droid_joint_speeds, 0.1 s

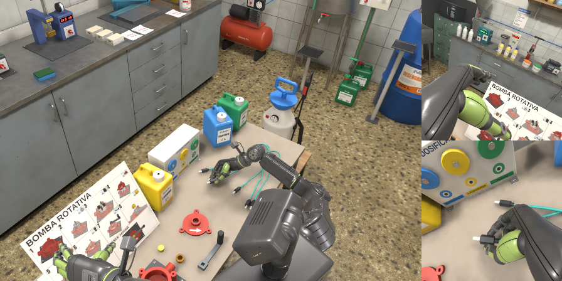R joints 36 52 -26 87 84 -65 47, 545 -270 46, -7 79 -60, 92 -18 -35, 3, tips 13 35 124, 16 61 124, 7 45 62, -10 43 56, -22 42 51. L joints 30 87 37 144 75 -101 117, 335 339 406, 79 -33 -52, -48 -86 -18, 96, tips 15 12 123, 21 -106 124, 4 -106 125, -13 -107 122, -28 -104 102. Torso joints 351. Base. Camera -193 432 1180, 55 -50 -66, -64 -76 4

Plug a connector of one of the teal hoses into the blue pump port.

[0.09, -0.10, -0.18, 0.34, -0.60, -0.02, 1.32, 1.00, 0.000, 0.000, 0.000, -0.003, -0.011, 0.010, 0.000, 0.000, 0.000, 0.000, 0.000, 0.000, 0.000, 0.000, 0.000, 0.00, 0.00, 0.00, 0.00, 0.00, 0.00, 0.00, 0.00, 0.000, 0.000, 0.000, 0.000, 0.000, 0.000, 0.000, 0.000, 0.000, 0.000, 0.000, 0.000, 0.000, 0.000, 0.000, 0.000, 0.000, 0.000, 0.00]
